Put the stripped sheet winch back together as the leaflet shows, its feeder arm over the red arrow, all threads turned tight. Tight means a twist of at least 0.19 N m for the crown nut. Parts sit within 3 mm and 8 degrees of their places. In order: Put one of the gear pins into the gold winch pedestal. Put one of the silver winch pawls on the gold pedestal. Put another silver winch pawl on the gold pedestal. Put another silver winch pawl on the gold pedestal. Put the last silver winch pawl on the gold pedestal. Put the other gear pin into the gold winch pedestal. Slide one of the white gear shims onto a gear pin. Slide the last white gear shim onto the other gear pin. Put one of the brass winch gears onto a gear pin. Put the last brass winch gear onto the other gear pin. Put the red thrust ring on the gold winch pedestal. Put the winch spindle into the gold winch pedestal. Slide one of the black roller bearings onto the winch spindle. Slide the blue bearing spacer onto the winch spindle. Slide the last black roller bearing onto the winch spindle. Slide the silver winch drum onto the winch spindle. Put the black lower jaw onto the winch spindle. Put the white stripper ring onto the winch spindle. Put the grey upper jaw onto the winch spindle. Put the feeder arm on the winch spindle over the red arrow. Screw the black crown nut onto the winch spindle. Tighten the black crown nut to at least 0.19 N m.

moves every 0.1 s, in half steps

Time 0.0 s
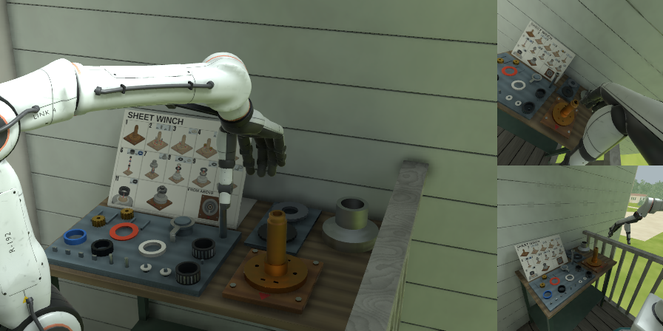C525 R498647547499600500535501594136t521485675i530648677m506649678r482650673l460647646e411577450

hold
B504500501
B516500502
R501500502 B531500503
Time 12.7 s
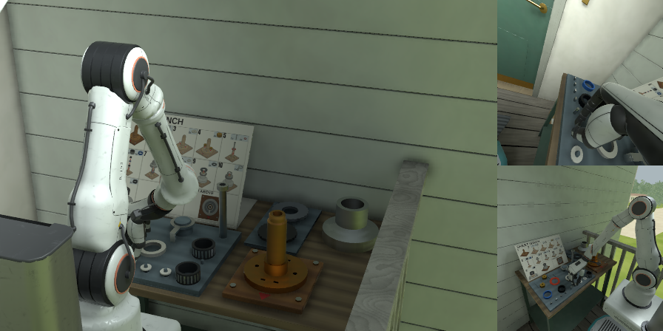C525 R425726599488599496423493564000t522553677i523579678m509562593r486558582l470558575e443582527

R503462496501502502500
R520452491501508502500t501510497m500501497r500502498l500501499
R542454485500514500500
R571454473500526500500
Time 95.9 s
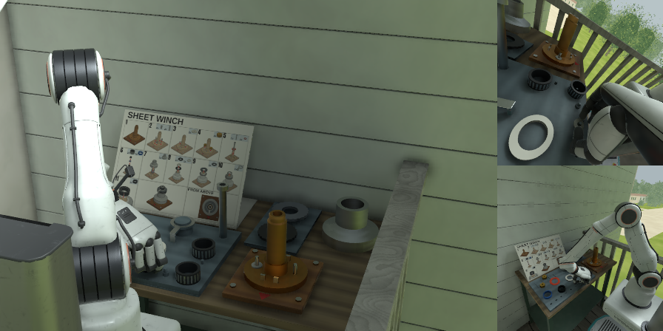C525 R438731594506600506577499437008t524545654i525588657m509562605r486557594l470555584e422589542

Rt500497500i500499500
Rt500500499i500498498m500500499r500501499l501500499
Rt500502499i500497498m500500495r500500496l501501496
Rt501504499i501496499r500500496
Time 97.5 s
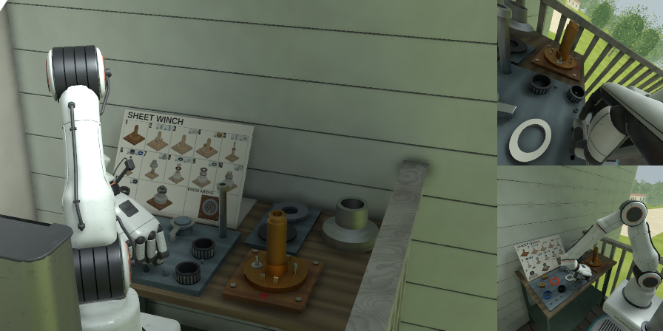C525 R440724594505600506581500441008t524545655i525585657m509563591r486560582l469558574e424586536

R566442491499450507500
R584436487499436507500
R598432483499428507500
R600434482501430506500
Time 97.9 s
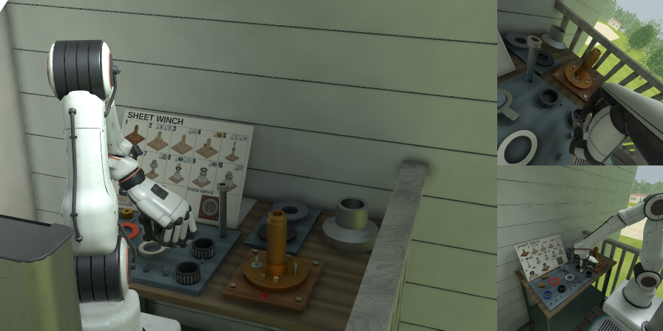C525 R456711592494600505598506482008t525545655i525585657m509563591r486561582l469558574e432578512

R603436479502434504500
R597440477502442499500
R595444476503450496500
R590450476504458494500
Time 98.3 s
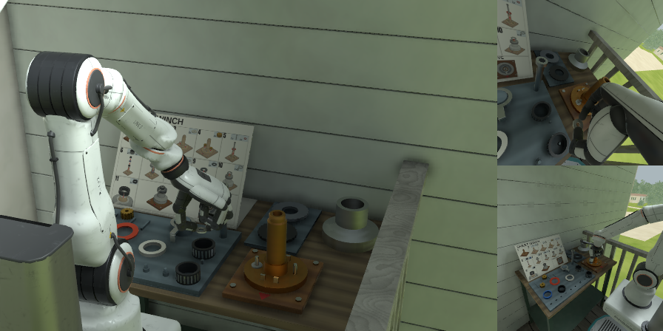C525 R477699588488599502596511527008t525545655i525585657m509563591r486561582l469558574e431577488

R589454474506464493500
R587458473506472493500
R586462471504478494500
R586466471504484494500
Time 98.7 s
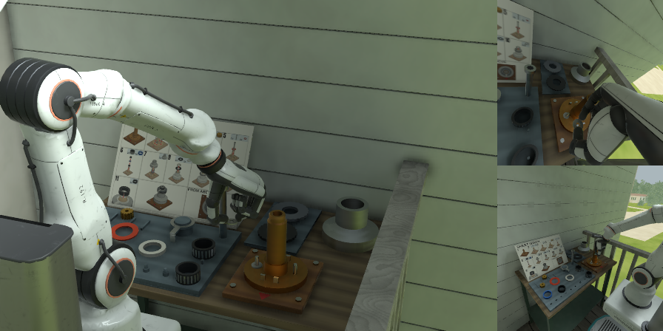C525 R495690582490599502587507549008t525545655i525585657m509563591r486561582l469558574e424578483

R584472472506486495500
R580486474505486497500
R579498476502488499500
R577516484500484500500
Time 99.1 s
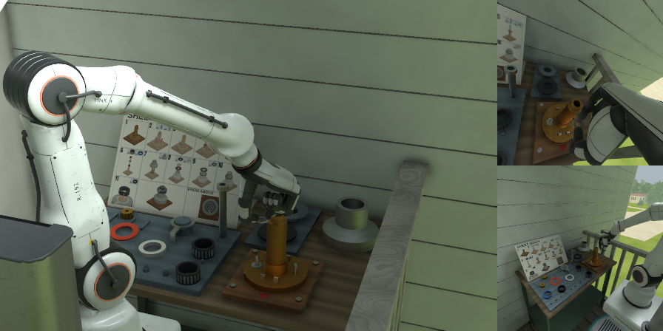C525 R513687578490599505581505559008t525545655i525585657m509563591r486561582l469558574e425577490

R568530495500480500500
R559544503500476500500
R552552511499470498500
R540562519501466497500
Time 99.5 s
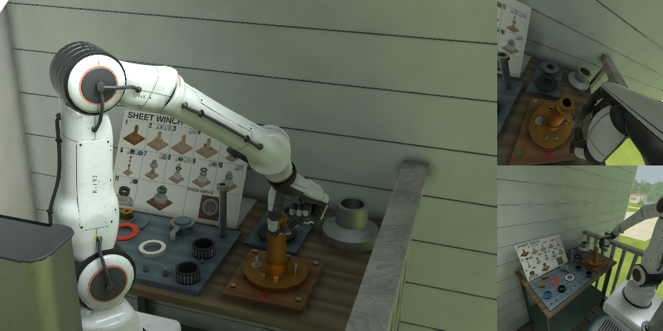C525 R526695578488599502568507573008t525545655i525585657m509563591r486561582l469558574e440577501

R531568528503464496500
R523576531505462496500
R518580534506460495500
R510578531507466497500
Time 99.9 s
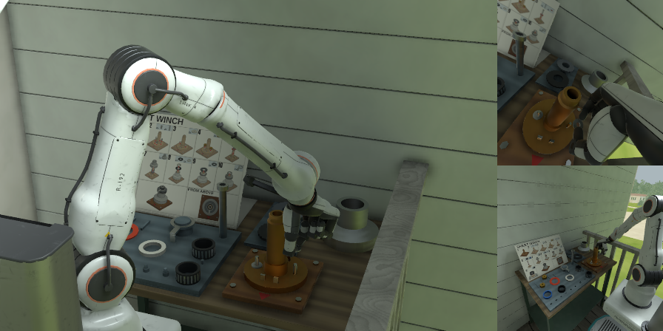C525 R532711584490599500544504590008t525545655i525585657m509563591r486561582l469558574e459581512

R503564525507476497500
R500542513507486497500
R498518505505494497500t499504498
hold
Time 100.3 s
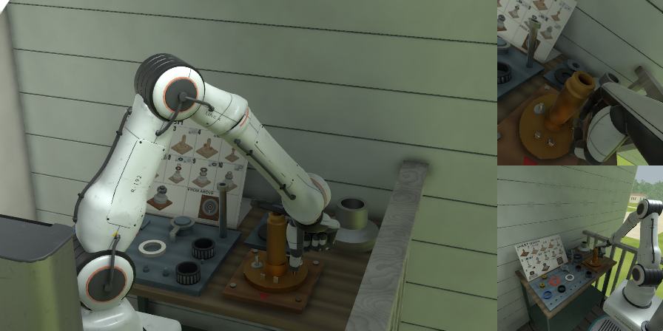C525 R533721588491600503533500595008t525545655i525585657m509563591r486561582l469558574e468586516

R496498500
hold
hold
hold
R496498500
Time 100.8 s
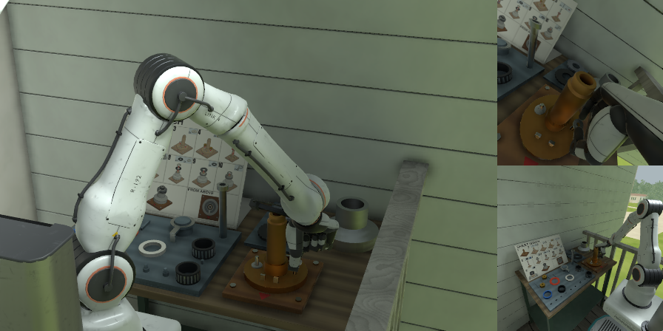C525 R533721588492600503533500594008t524545655i525585657m509563591r486561582l469558574e468585516

R494498501
hold
hold
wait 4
R500502500499500503500
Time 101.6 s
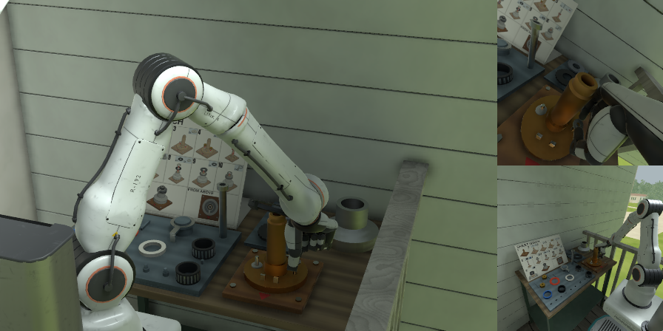C525 R532721588492600503533500594008t524545655i525585657m509563591r486561582l469558574e467585516

R500506500
R502508499499500503500
R499506498
R499506498
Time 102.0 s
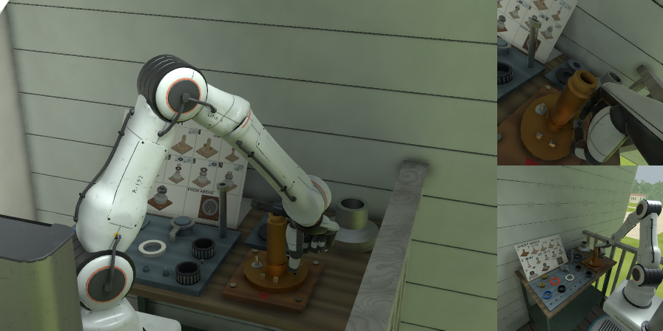C525 R532723588489599503533501594008t524545655i525585657m509563591r486561582l469558574e469586517

R497508499
R497510499
R499512498
R500510500
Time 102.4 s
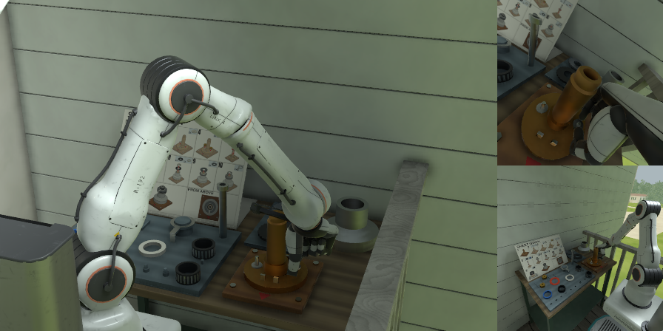C525 R532725588489599502533501594008t524545655i525585657m509563591r486561582l469558574e470587518

R500510500
R497510499
R497510499
R499508498
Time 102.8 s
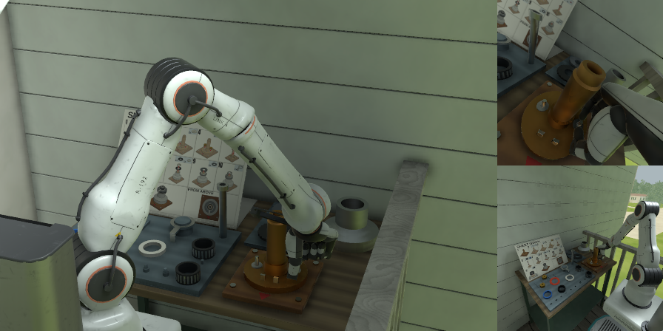C525 R532728588489599503533501594008t524545655i525585657m509563591r486561582l469558574e472588519

R499510498
R499508498
hold
hold
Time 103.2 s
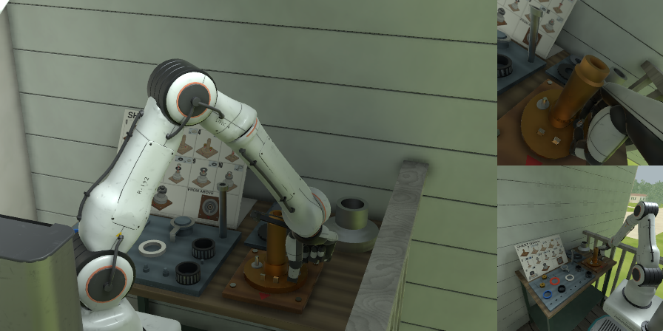C525 R532729588489599503533501594008t524545655i525585657m509563591r486561582l469558574e473589519

hold
Rt500502499i500498499
R498500501t500501500i500499500
Rt500499500i500501500
Rt500498500i500502500
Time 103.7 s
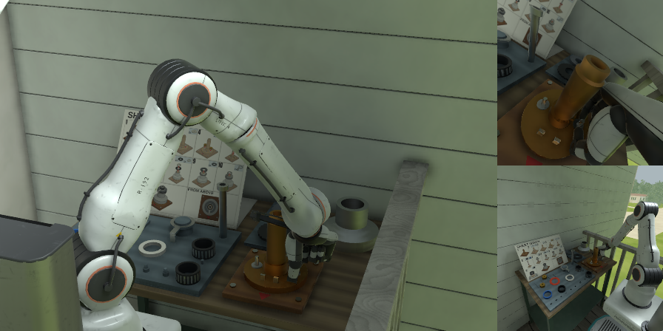C525 R532729588489599503533501594008t524545655i525585657m509563591r486561582l469558574e473589519

Rt500497500i500503500
Ri499505500m500499506r500498504l500499502
Rm500500509r500498506l501496504
Rm500499510r500500506l501498507
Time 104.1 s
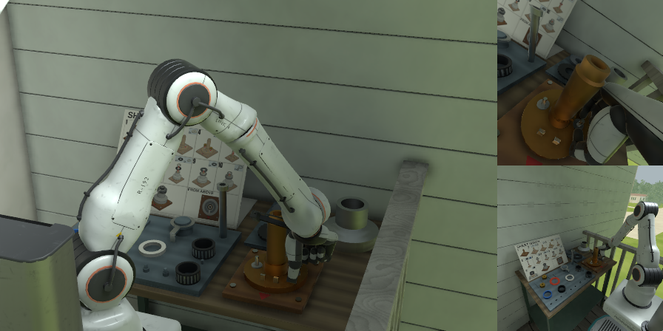C525 R532730588489599503533501594014t524542655i524591657m509562599r486559586l469555577e473589519

R499496498t501500500m500500507r500500505l501499506
R499480498
R499464498m499500503r500500503l501500503
R499456498r500499502
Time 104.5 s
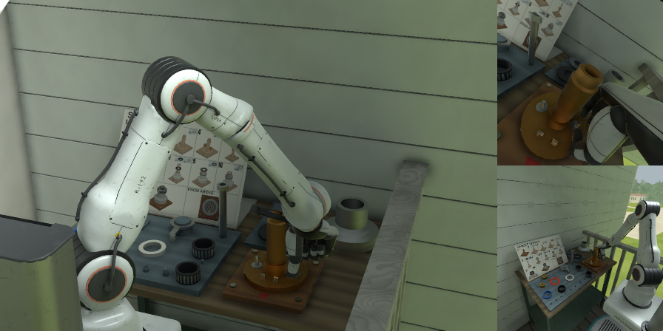C525 R532726588490599503533501594014t525542655i524591657m509562604r486559591l470555583e471587518

R497462499r500499502l500500502
R500478500
Rr500499502
hold
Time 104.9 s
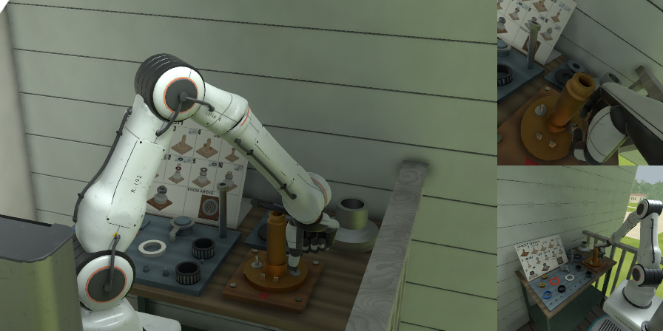C525 R532721588490599503533501594013t525542655i524592657m509561605r486558593l469555584e468586517

R497498499
hold
Rt500496505i500504506m500500506
Rt500481517i499522518m499506529
Rt498461522i501541521m498536560
Rt500455514i508543511m497568562
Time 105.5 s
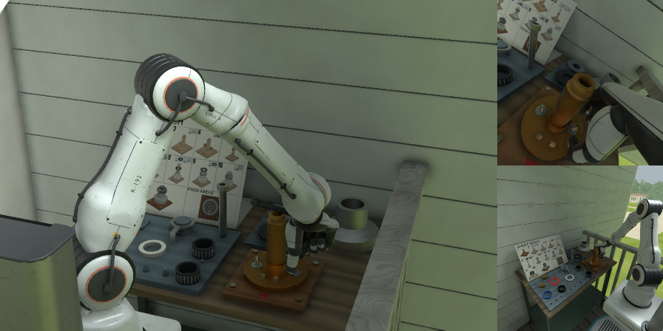C525 R532721588489599503533501594052t524520673i523618677m507570642r486557594l469555585e468586517

Rt498466503i506528501m499576537
Rt498483498i507510499m503544511
Rt498492498i504506499m503522500
Rm502509499
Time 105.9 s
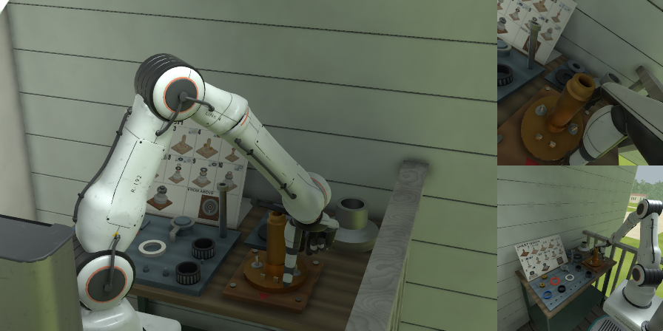C525 R532721588489599503533501594136t522486676i533646678m508643679r486557594l469555585e468586517

hold
R498492501t500502500i500499500m500499499
R493472503
R487452510497498499500t500503501i500498500m500497500
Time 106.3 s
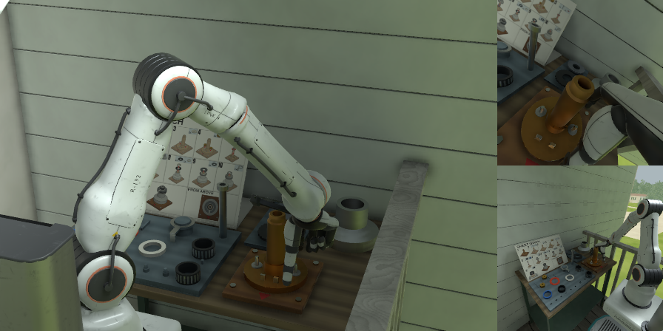C525 R532719589489599503533501594136t522487676i533642679m509647678r486557594l469555585e466585516

R480442514495496498500t500502501i501503499m500497500
R475440518494496496500t500506501i501503498m500496500
R470438521493496494500i501503498m500495500
R464440523493494494500t500505500i500502498m500495500
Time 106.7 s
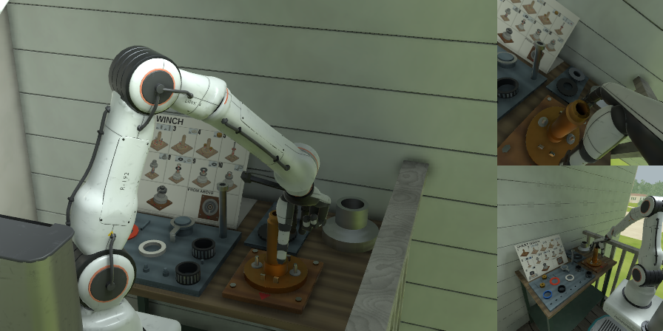C525 R527706592493600498530504595126t522492677i533638680m509642678r486557594l469555585e457581513

R459444526492494493500i500504498m500496500
R453446526490494493500t500504500i500502498m500495500
R446452525490496493500t500501500i501504498m500499500
R442460527492496493500t500504501i501508498m500498500r500500498l501501498
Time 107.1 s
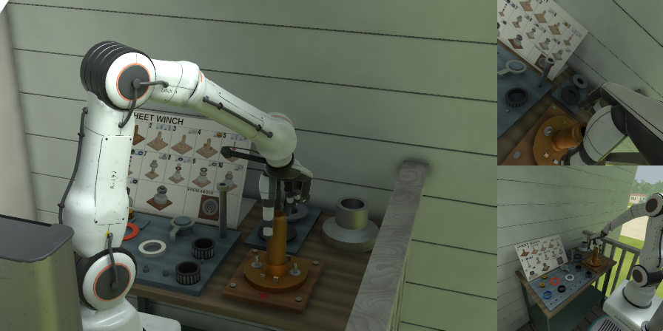C525 R517695597499600491527509596118t522496677i533634681m508637678r486557594l469555585e447578509

R436468528495498494500t500502500i501510497m500497500r499500500l501500500
R431472528496498497500t500503499i500503497m500495500r500500501
R431478528497500499500i500497498m500495500r500500501l500500501
R429482528497502499500t499504500i500495498m501495500
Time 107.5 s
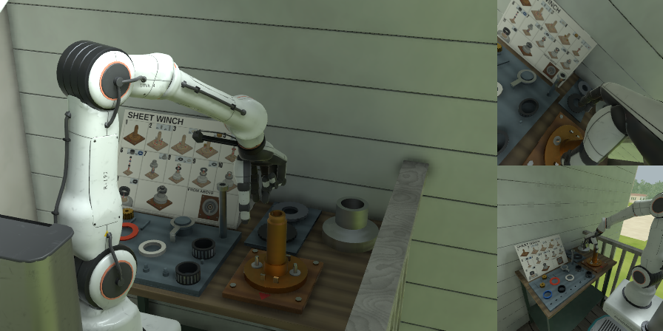C525 R503689603503599488527511596113t522500676i533636679m508632678r486557594l470555584e439577505

R428488529497502499500t499507500i500492499m501495500
R428490529497500499500i500489500m500495500
R427492532499500498500t500505500i500495500m500495500
R427494532502502499500t500505500i500495500m500495500
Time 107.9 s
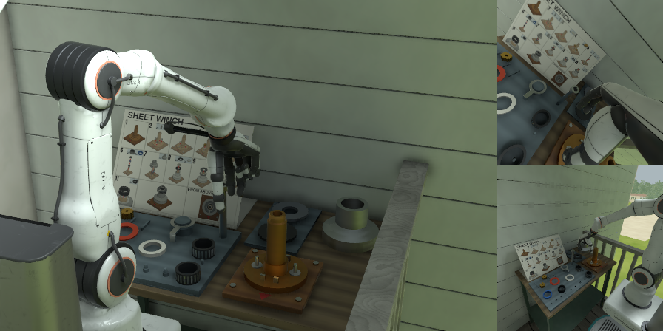C525 R488687610505599486528512595098t521507676i533626678m509626678r486557594l470556585e436576502

R423498534t500505500i500495500m500495500
R426502535503502501500t500505500m500495500
R427508538501504502500t500505500i500495500m500495500
R431512541502504504500t500505500i500495500m500495500
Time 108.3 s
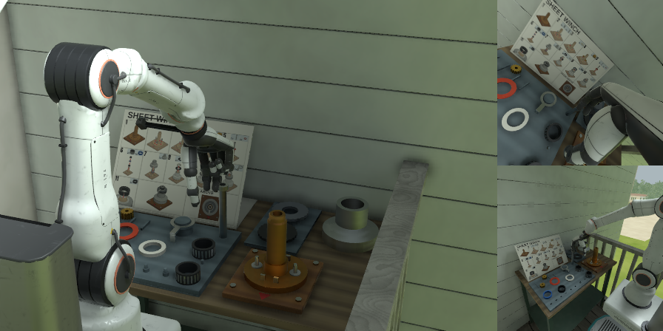C525 R472687617505599486531511595086t521513676i533621678m509619678r486557594l470556585e435577503

R430516544502506504500t500505500i500495500m500496500
R434518544504508503500t500504500i500495500m500495500
R433524546504510505500t500504500i500495500m500496500
R438526547504510505500t500504500i500495500m500495500
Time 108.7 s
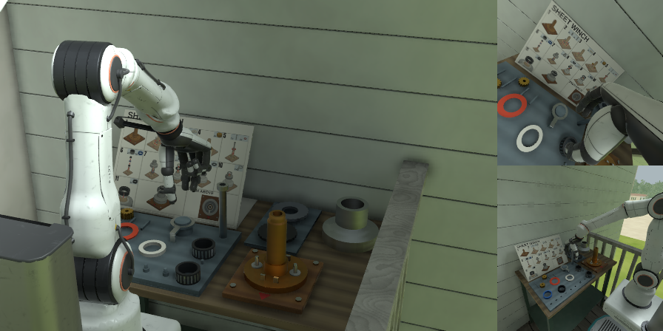C525 R457692627503599487536511593074t521518676i533614678m509614678r486557594l470556585e435577511

R438526547504512505500t500504500i500495500m500496500
R438526547504512505500t500504500i500495500m500495500
R438528547507514506500t500504500i500496500m500496500
R441530545507514506500t500504500i500495500m500495500
